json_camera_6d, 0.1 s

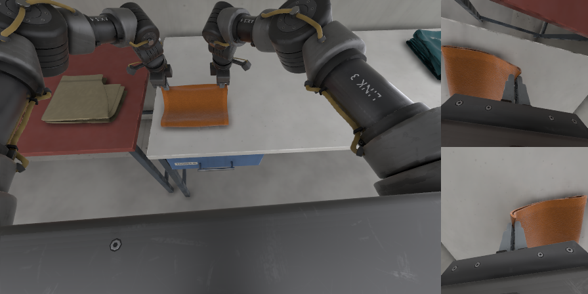R 6 -263 757, -1 25 97, 5 97 -25, 4. L -225 -252 752, -1 24 97, -5 -97 24, 4. Base. Camera 1442, 0 -47 -88
{"right": {"position": [0.006, -0.263, 0.757], "rotation": [0.999, -0.047, 0.026, 0.052, 0.968, -0.246], "gripper": 0.004}, "left": {"position": [-0.225, -0.252, 0.752], "rotation": [-0.999, 0.044, -0.024, -0.048, -0.969, 0.242], "gripper": 0.004}, "base": [0.000, 0.000, 0.000]}

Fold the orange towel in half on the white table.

{"right": {"position": [0.006, -0.285, 0.733], "rotation": [0.999, -0.048, 0.024, 0.052, 0.973, -0.226], "gripper": 0.000}, "left": {"position": [-0.225, -0.274, 0.728], "rotation": [-0.999, 0.044, -0.023, -0.048, -0.973, 0.226], "gripper": 0.000}, "base": [0.000, 0.000, 0.000]}
